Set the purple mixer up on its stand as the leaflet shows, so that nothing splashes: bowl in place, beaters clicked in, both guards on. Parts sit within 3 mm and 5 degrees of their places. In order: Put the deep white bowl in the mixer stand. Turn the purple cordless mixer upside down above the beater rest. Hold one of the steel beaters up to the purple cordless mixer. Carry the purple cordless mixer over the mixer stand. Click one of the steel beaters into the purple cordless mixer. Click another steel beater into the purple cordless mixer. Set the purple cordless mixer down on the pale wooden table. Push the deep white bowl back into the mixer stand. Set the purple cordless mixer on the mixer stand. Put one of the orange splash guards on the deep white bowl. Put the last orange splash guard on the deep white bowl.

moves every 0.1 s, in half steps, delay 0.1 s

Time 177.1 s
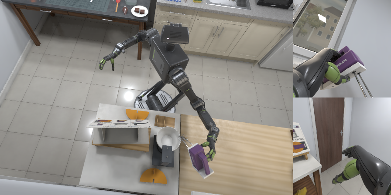C563 R442834484488568427414457473092t515493624i521600626m504600625r488601622l472600604e517829581 L611790303416508446463565566061t515493624i520417625m503416625r488417621l473412610e626836413

L579530525503470516500
L575534525505470518500
L573538525505470518500
L573542523505470518500
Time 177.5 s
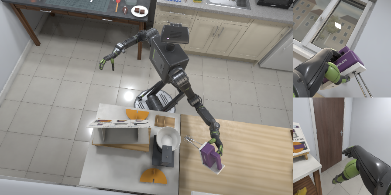C563 R442834484488568427414457473092t515493624i521600626m504600625r488601622l472600604e517829581 L630798307430499428441557557061t515493624i520417625m503416625r488417621l473412610e621841422

L573544523507468518500
L571548523509468520500
L567550521509468520500
L565552522509468520500
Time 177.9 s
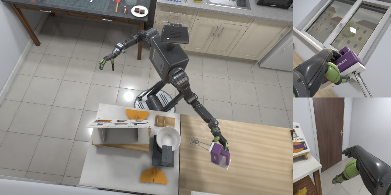C563 R442834484488568427414457473092t515493624i521600626m504600625r488601622l472600604e517829581 L647808312450495414421544543061t515493624i520417625m503416625r488417621l473412610e616844428

L563554522509468518500
L563556520511468520500
L563560518511468520500
L563562518511468520500
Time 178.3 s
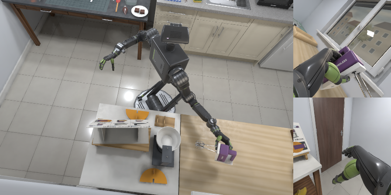C563 R442834484488568427414457473092t515493624i521600626m504600625r488601622l472600604e517829581 L663821315473496404408529525061t515493624i520417625m503416625r488417621l473412610e614845431

L559564518513468522500
L557562518513468520500e529484515
L553560518511470518500e518490501
L547556512511474518500e514494493
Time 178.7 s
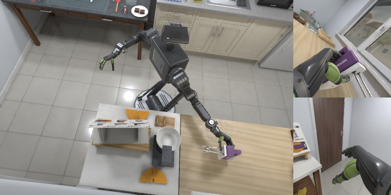C563 R442834484488568427414457473092t515493624i521600626m504600625r488601622l472600604e517829581 L678836319497502400401513504061t514493624i520417625m503416625r488416621l473412610e618843434

L532538509509480514500
L520522505504488508500
L508506504502494502500
hold
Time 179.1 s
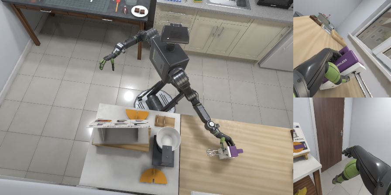C563 R442834484488568427414457473092t515493624i521600626m504600625r488601622l472600604e517829581 L685845320509507401400504492061t515493624i520417625m503416625r488416621l473412610e619842432

hold
hold
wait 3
L498498500
L498498500498500500500
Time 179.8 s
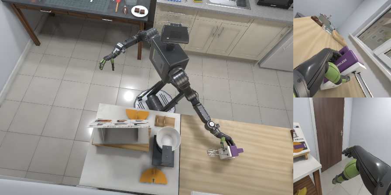C563 R442834484488568427414457473092t515493624i521600626m504600625r488601622l472600604e517829581 L685845321509507401400504491061t515493624i520416625m503416625r488416621l473412610e619842432

hold
L498498500
hold
L496498500
L496498500498500500500
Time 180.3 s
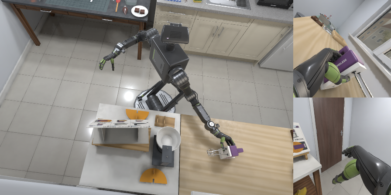C563 R442834484488568427414457473092t515493624i521600626m504600625r488601622l472600604e517829581 L686845321509507401400504491061t515493624i520416625m503416625r488416621l473412610e618843432

hold
L498500500
hold
L498498502498500500500
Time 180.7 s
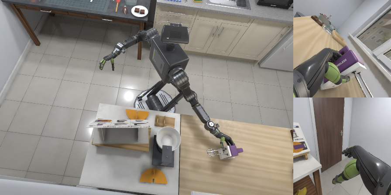C563 R442834484488568427414457473092t515493624i521600626m504600625r488601622l472600604e517829581 L685845321509506401400504491061t515493624i521416625m503416625r488416621l473412610e617844431

hold
L498498500
Lm501516497r500507500
L498500500
L498500500498500500500
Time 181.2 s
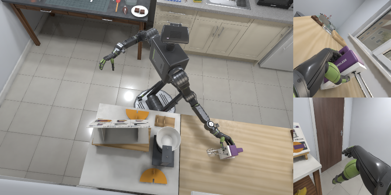C563 R442834484488568427414457473092t515493624i521600626m504600625r488601622l472600604e517829581 L685845321509505401400504491061t515493624i521416625m504416625r488416622l473412610e615845431

hold
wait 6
Lt502472497i500514499m501508499r500504500
Lt499500500i500501500m500501500r500501500
Lt500502500i500498500m500498500r500498500l500498499
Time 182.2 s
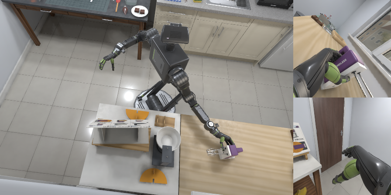C563 R442834484488568427414457473092t515493624i521600626m504600625r488601622l472600604e517829581 L685845322509504400400504491062t515493624i521416625m504416626r487416622l473412610e614845430

Lt500503500i500496500m500496500r500495500l500496499
L498500498t501509499i500490500m500490500r500490500l500492497
L498500500t501506500r500493500l499493497
Lt500501500i500497500m500498500r500498500l499497499
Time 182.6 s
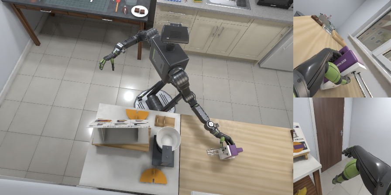C563 R442834484488568427414457473092t515493624i521600626m504600625r488601622l472600604e517829581 L685845321509504400400504491076t515500624i521409626m504409626r487409622l473407608e614845430

Lt500496501i500503500l500502501
Lt500495500l500502501
hold
hold
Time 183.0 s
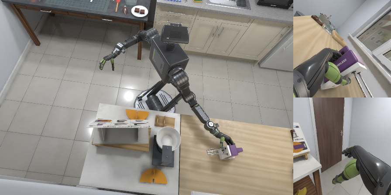C563 R442834484488568427414457473092t515493624i521600626m504600625r488601622l472600604e517829581 L685845322509504400400504491072t515497624i521410626m504409626r487409622l472407608e614845430

hold
L498498502
L498498508
L497496520
L497494532
L496492540
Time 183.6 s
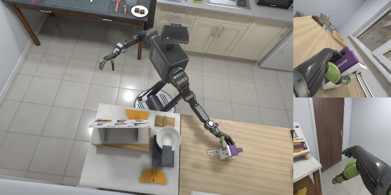C563 R442834484488568427414457473092t515493624i521600626m504600625r488601622l472600604e517829581 L685845324509504401400504491072t515497624i521410626m504409626r487409622l472407608e614845435

L496490548
L494488554
L494486556
L496486546
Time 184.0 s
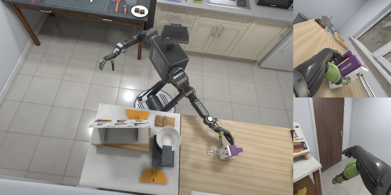C563 R442834484488568427414457473092t515493624i521600626m504600625r488601622l472600604e517829581 L684843335509504401400504491073t515497624i521410626m504409626r487409622l472407608e614843446

L495490532
L497494516500500500500
hold
L498498498
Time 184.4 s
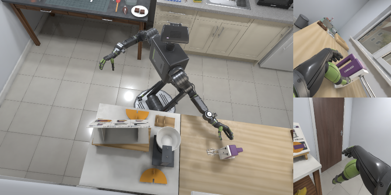C563 R442834484488568427414457474092t515493624i521600626m504600625r488601622l472600604e517829581 L684842342509504401400504491073t515497624i521410626m504409626r487409622l472407608e614841451

hold
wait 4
L498500496
L496500494
hold
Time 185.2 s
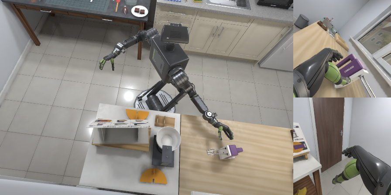C563 R442834484488568427414457474092t515493624i521600626m504600625r488601622l472600604e517829581 L684842341509504400400504491073t515497624i521410626m504409626r487409622l472407608e614842451

hold
hold
L502500504502506498500t500491501i500507500m500508500r500507500l500507501
L502502512502512496500t500487501i500511500m500512500r500511500l500512501
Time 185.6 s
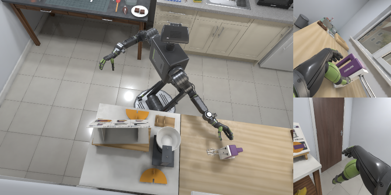C563 R442834484488568427414457473092t515493624i521600626m504600625r488601622l472600604e517829581 L684842341507504400400504493070t515496624i521411626m504411626r487410622l473409609e614841451

L503502520504522496500t500488500i500511500m500512500r500511500l500513501
L497500524508532496500t500491500i500511500m500513500r500512500l500511500
L487492523510540496500t500492500i500512500m500513500r500512500l500511500
L471486515512544496500t500491500i500511500m500508500r500512499l500509500
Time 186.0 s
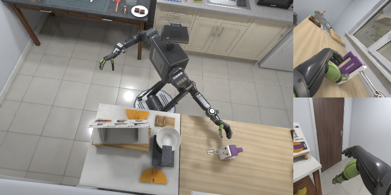C563 R442834484488568427414457473092t515493624i521600626m504600625r488601622l472600604e517829581 L682842346486510402401508515040t515482625i521426626m504428626r487426622l473426609e617838456

L452476504516544497500t500491500i500506500m500506500r500506499l500504500
L438466492518544499500t500495500i500503500r500504500l500502500e572420541
L427460483520544501500t500498499i500503499m500502499r500501500e579408531
L419456477520542503500t500498500i500501500e581400517
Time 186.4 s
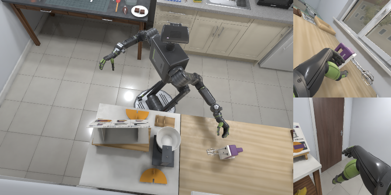C563 R442834485488568427414457473092t515493624i521600626m504600625r488601622l472600604e517829581 L668836345455522414412504547026t515474625i521433625m504433626r487433622l473430609e631822464

L415456471520538503500e574400501
L413458467520534503500e554432486
L409462463520534501500e533472473
L406466462520530499500e523494463
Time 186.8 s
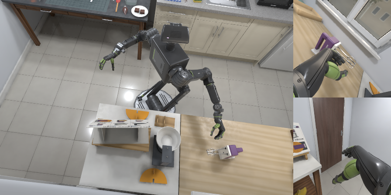C563 R442834484488568427414457473092t515493624i521600626m504600625r488601622l472600604e517829581 L647829339433533433428494569024t515473625i521433626m504434625r487433621l473431609e643807462

L402470462520528497500e520500455
L396476460518528495500e520506447
L392484460516528493500e514520437
L388490460516526491500e503540428
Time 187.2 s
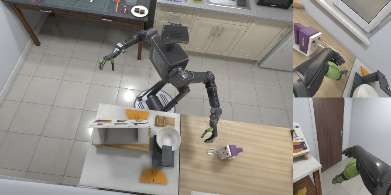C563 R442834484488568427414457473092t515493624i521600626m504600625r488601622l472600604e517829581 L624825332423544454443486581024t516473625i521433626m504434625r487433621l473431609e647809451

L390498462514524487500e489556422
L391504464509522486500e475568419
L393512468507518484500e463568419
L397518470505516482500e471546423
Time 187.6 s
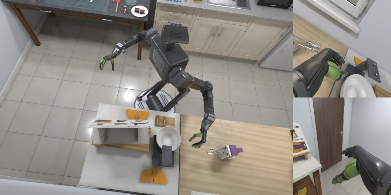C563 R442834484488568427414457473092t515493624i521600626m504600625r488601622l472600604e517829581 L601827325422555470455484588024t515473625i521433626m504434625r487433621l473431609e642822433

L405524474503514482500
L415532477501512482500
L435538484499510486500
L458540490500506492500
